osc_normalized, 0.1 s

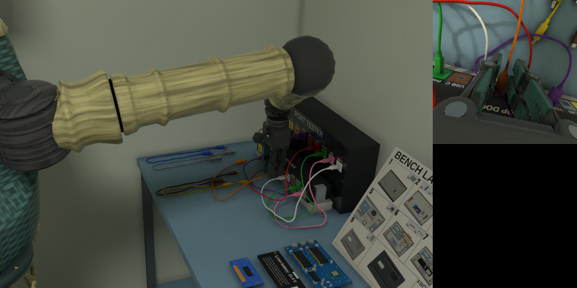R 834 -331 63, 0 0 -100, 61 79 0, 21. Base. Camera -470 -927 862, 76 47 -45, 53 -85 2

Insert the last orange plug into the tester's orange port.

[0.001, 0.001, 0.010, 0.000, 0.000, 0.000, 0.47, 0.000, 0.000, 0.000]
